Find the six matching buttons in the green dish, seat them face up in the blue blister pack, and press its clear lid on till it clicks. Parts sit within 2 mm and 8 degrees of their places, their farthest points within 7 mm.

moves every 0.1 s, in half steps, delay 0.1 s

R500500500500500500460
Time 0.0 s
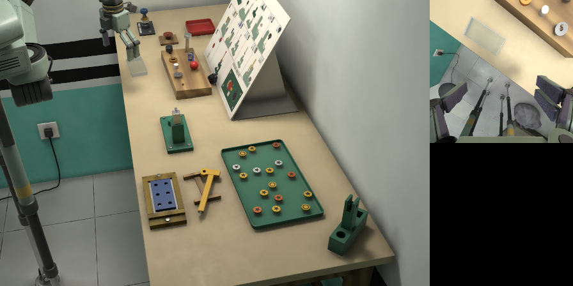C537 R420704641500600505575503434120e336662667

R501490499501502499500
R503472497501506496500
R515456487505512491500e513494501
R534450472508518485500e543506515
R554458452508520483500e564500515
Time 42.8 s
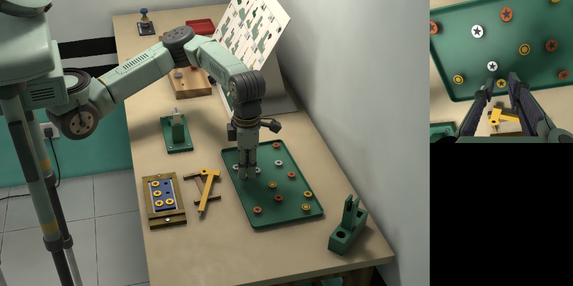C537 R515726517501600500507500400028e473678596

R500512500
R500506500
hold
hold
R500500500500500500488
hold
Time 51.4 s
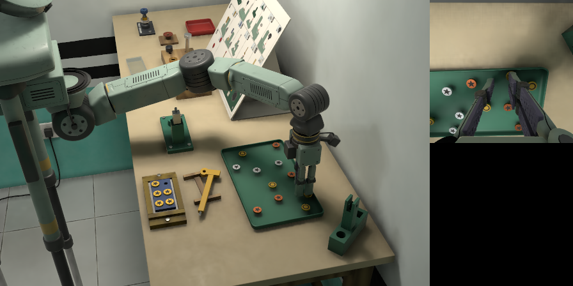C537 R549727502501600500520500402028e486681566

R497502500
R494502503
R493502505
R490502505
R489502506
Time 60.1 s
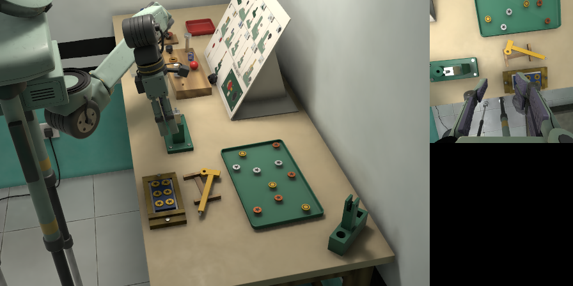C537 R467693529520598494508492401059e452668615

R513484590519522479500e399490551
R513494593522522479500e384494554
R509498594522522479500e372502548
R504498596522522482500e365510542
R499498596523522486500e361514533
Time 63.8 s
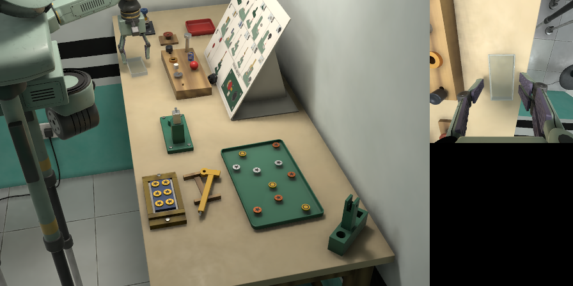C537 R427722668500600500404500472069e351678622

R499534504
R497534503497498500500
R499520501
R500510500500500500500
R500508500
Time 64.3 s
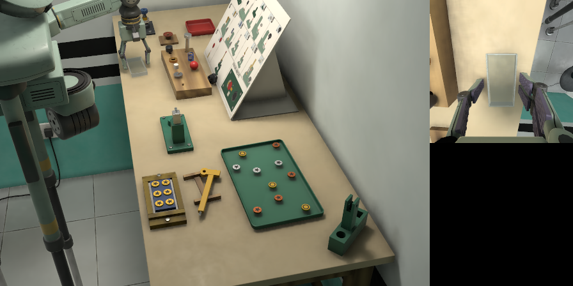C537 R427728669500600499404499471069e351681622

hold
hold
R500500500500500500484
hold
hold
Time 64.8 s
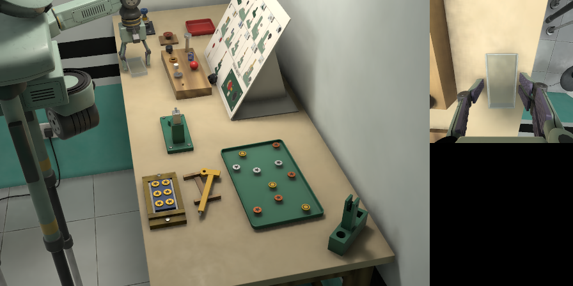C537 R427729669500600499404499471067e351681622

hold
hold
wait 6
R499498499
hold
hold
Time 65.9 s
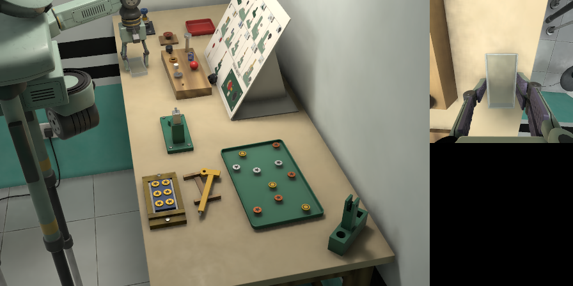C537 R427729669500600499404499471056e351681622

hold
R500484500
R500462500501500499500
R505436491504500496500
R510424477507500490500
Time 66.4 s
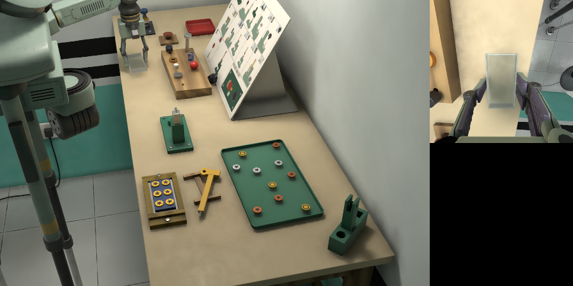C537 R427724669501600500404501471056e351680622

R522434449508502488500
R532450423509502487500
R538464410509502487500
R541468407506502487500
R541468405506502487500e488480481
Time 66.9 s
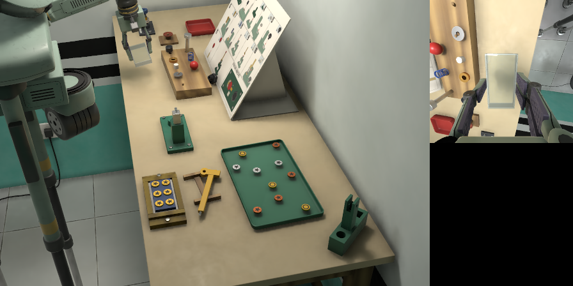C537 R434709651512599509405514473056e346674616

R541468407506502487500
R540468406506502487500
R540468406506502487500
R542468406506502487500e513500512
R542468406506502487500e522498517
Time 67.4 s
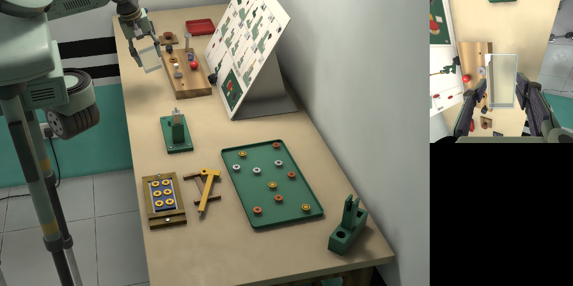C537 R445700626523596517407526476056e344668612

R540470409506502487500e532496524
R540468409506500487500e541490526
R541468405508502485500e557488533
R542470406506502487500e567480534
R541474405502502489500e587484541
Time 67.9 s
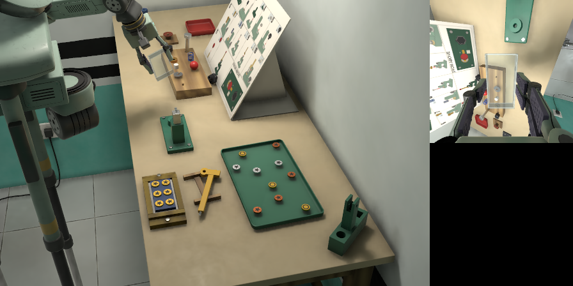C537 R456692601534591524410539480056e354666618

R542480403499504489500e610492549
R542488403492506490500e620500547
R541492402484506491500e619500536
R533496395481506494500e609492520
R523500394481506497500e604484505
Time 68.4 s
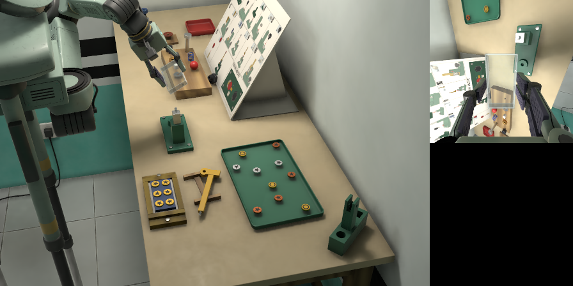C537 R467687572544589516414546480056e388662629

R511500396482506505500e599478495
R502500394482506514500e594464483
R495502393482506516500e609472475
R491502391482504516500e629492477
R489510396482504516500e640510471
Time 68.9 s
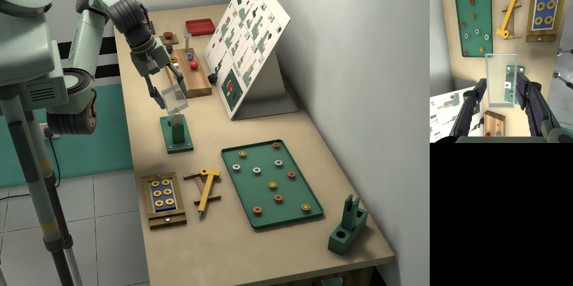C537 R468688546536593502409535478056e410655626

R489518396485504516500e641514461
R490534401492504517500e626506445
R490548404500504521500e628508427
R490558416504502520500e629526420
R491566421505502521500e615530418
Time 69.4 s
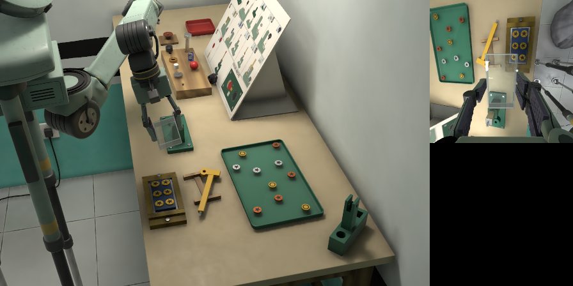C537 R465698517518598495404516478056e453658608

R489572423505502521500e599532415
R491568430507502520500e583534418
R493562442505502515500e559528435
R495554458503500511500
R496542475500500506500
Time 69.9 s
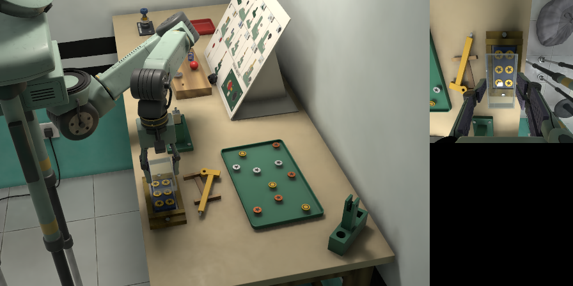C537 R463714501502600501402502480056e471665590

R499534486
R500520494
hold
R500500500
hold
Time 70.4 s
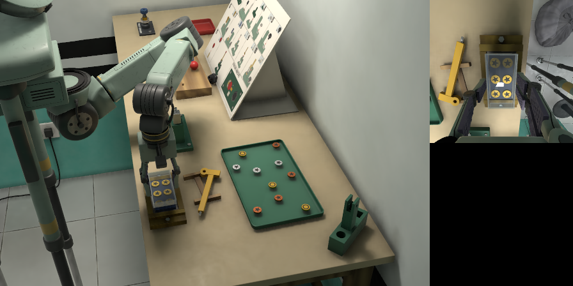C537 R462720498500600501402500480056e474667587

hold
R500504500
R500508500
R500510500
R500510500
R500510500
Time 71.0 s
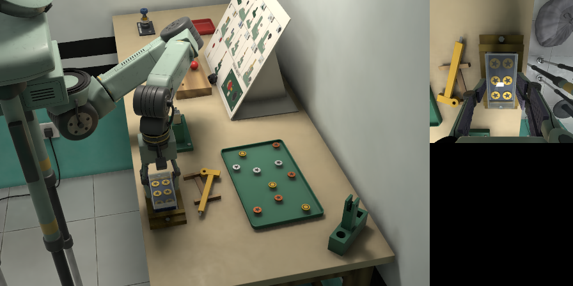C537 R462722498500600500402500480056e474667587

R500510500
R500512500
R500510500
R500506500497500500500
hold
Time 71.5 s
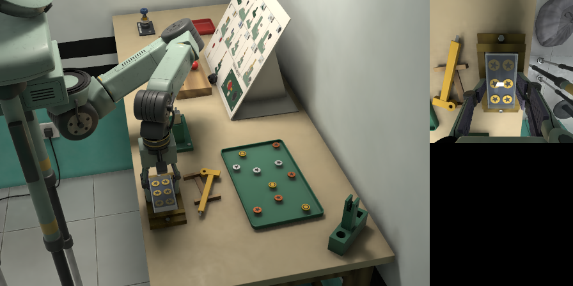C537 R462725498500600500402500480056e475668587

R500502500500500500500
hold
R500502500500500500510
R500502500500500500506
hold
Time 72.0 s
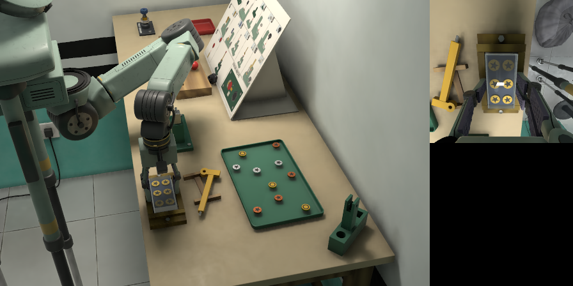C537 R462725498500600499402500480056e475669588

hold
R500498500
R500494500
R500488500
R500484500
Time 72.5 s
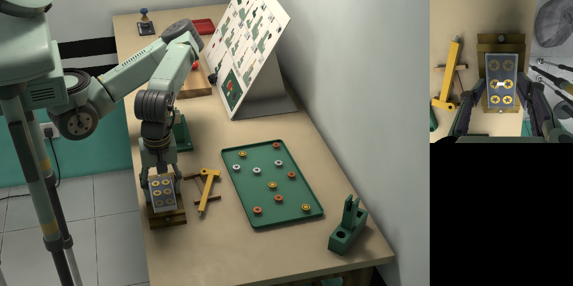C537 R462724498500600500402500480062e475668587

R500484500
R501490501
hold
R500498500
R500500500500500500475
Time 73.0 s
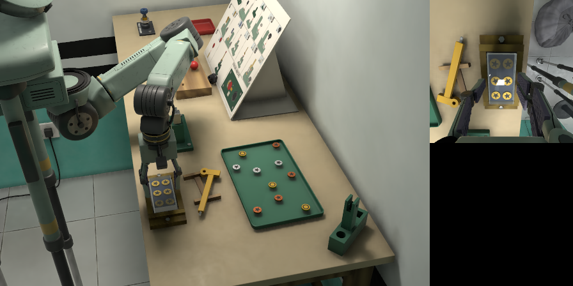C537 R462721498500600500402500480062e474667588

R500500500
hold
hold
hold
hold
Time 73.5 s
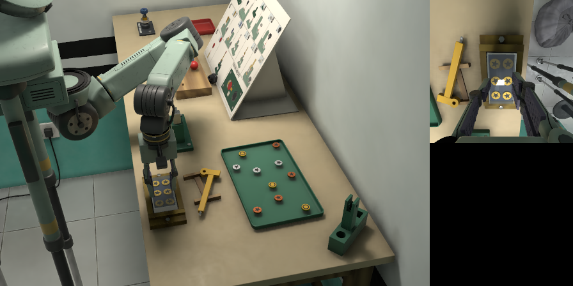C537 R462721498500600500402500480038e474667588

hold
R500504500
R500510500
R500512500
R500514500
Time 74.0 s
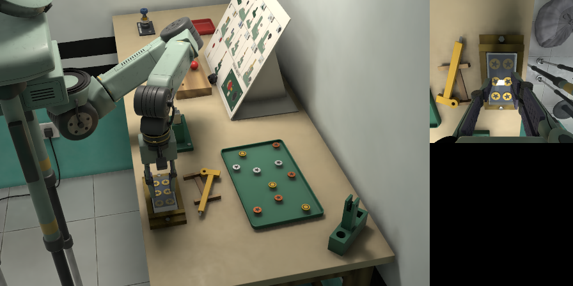C537 R462722498500600500402500480037e474667588

R500518500
R500520500
hold
R500520500
R500520500500500500497
R500520500500500500509
